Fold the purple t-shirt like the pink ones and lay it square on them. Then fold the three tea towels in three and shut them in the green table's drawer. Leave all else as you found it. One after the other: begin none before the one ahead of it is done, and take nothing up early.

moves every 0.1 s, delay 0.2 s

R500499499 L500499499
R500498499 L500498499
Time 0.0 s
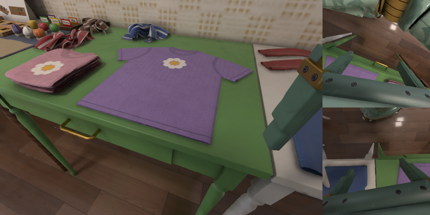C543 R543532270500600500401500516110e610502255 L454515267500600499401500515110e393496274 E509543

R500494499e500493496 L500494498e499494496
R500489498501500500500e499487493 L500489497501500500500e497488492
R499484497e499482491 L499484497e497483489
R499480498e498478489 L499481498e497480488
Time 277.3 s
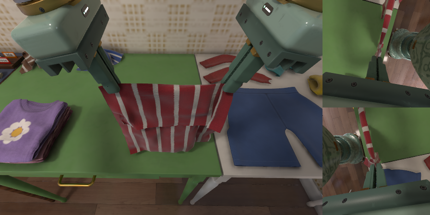C550 R528543298479598507500493600004e609505279 L480544297521598507502507400002e399500281 E500550

hold
hold
hold
hold
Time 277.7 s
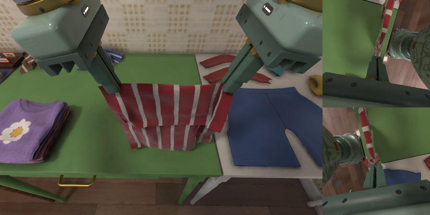C550 R528543298479598507500493600004e609505279 L480544297521598507502507400002e399500281 E500550

hold
hold
hold
hold
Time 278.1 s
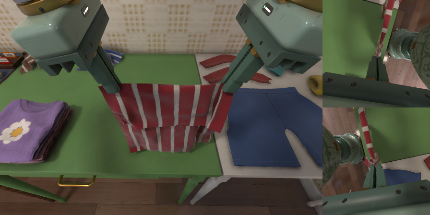C550 R528543298479598507500493600004e609505279 L480544297521598507502507400002e399500281 E500550

hold
hold
hold
hold
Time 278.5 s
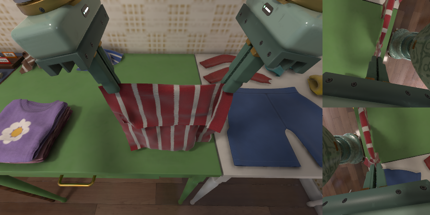C550 R528543298479598507500493600004e609505279 L480544297521598507502507400002e399500281 E500550

B497500500
B486500500
R500499499 B471500500
B458500501
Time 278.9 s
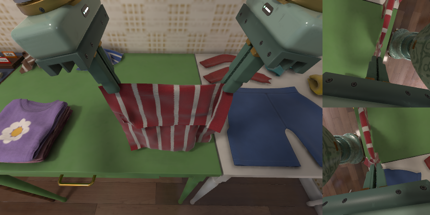C550 R528543298479598507500493600004e609505279 L480544297521598507502507400002e399500281 E500550

B452500501
B455500501
B464500500
B479500500
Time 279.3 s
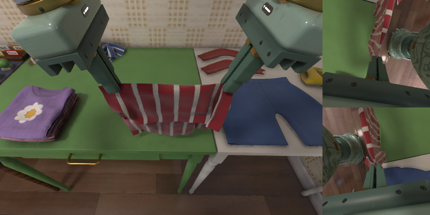C550 R528543298479598507500493600004e609505283 L480544297521598507502507400002e399500284 E500550

hold
hold
hold
hold
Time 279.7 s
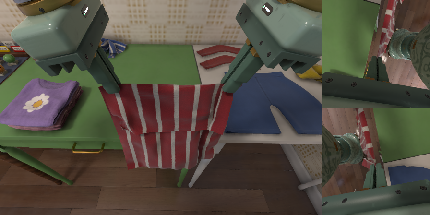C550 R528543298479598507500493600004e609505280 L480544297521598507502507400002e399500281 E500550

hold
hold
hold
hold
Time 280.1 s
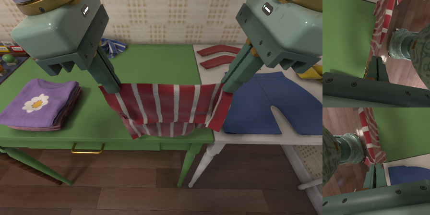C550 R528543298479598507500493600004e609505280 L480544297521598507502507400002e399500281 E500550

hold
R500499499 L500499499
hold
R500500500 L500500500
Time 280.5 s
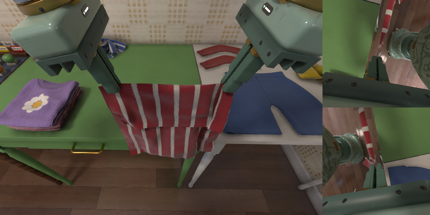C550 R528543298479598507500493600004e609505280 L480544297521598507502507400002e399500281 E500550

R500506500499500500500 L500506500499500500500
R500515500498500500500 L499515500498501500500
R500520501498500500500 L499519501498501500500
R500520501498500500500 L499520501498500500500
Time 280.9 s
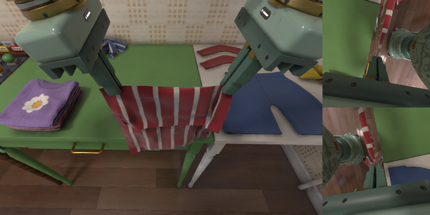C550 R528545297479598506500494600004e609506280 L480546297521598506502506400002e399501282 E500550

R500519502 L500519503
R500519505 L500518506
R501518510 L500517510
R501516514 L500516514
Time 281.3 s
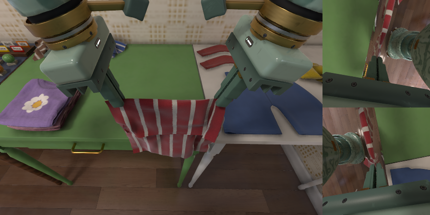C550 R528553298479598504500496600004e610510282 L480555298521598504501503400002e398505284 E500550

R500514518 L500514518
R500511521 L500511521
R500509525 L499509526
R500508529 L500507530
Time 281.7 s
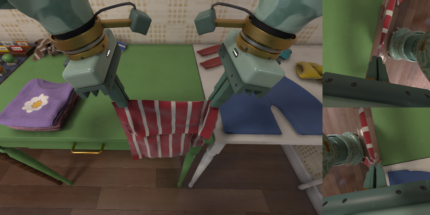C550 R528560304479598503500497600004e610514284 L480561304521598503501503400002e398509286 E500550

R500507533 L500507533
R500507535 L500507534
R500507534 L500507534
R500508533 L500507533
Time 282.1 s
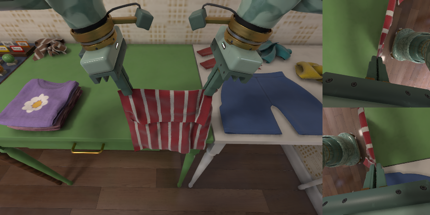C550 R528563315479598503500497600004e607516287 L480564315521598503501503400002e401512289 E500550

R500509530 L500508530
R501510528 L500509529
R501510527 L500510528
R500510527 L500511526
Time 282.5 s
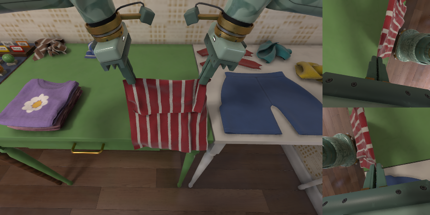C550 R528567331479598503500497600004e602518290 L480568330520598503501503400002e406514292 E500550

R500511526 L500511526
R500511524500500500500 L500511525500500500500
R500511524 L500511524
R500512524 L500511524
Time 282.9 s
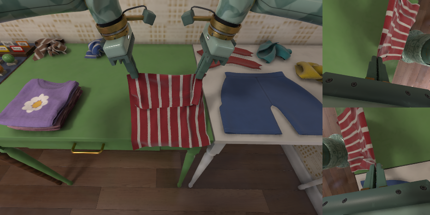C550 R528572342479598503500497600004e597520294 L480573342520598503501503400002e411517296 E500550

R500512523 L500512523
R500512521 L500512522501500499500
R500509515 L500509515
L500503505
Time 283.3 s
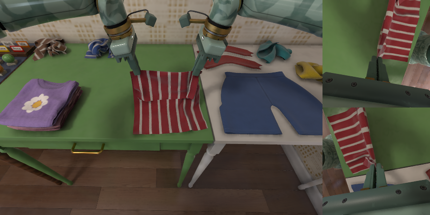C550 R528578353479598503500497600004e590524298 L480579353520598503501503400002e417521299 E500550

hold
hold
hold
hold
